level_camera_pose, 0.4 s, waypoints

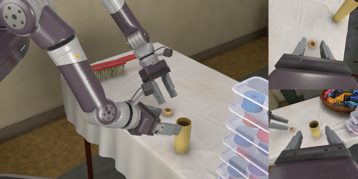R 86 556 732, 75 48 46, 52 0 -85, 80. L 110 621 953, 44 76 -48, -73 0 -68, 50. Camera 684, 0 53 85, 100 0 0
R521639433575548546552500415080 L527655488544576452427500432050

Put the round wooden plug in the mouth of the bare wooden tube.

L529665486
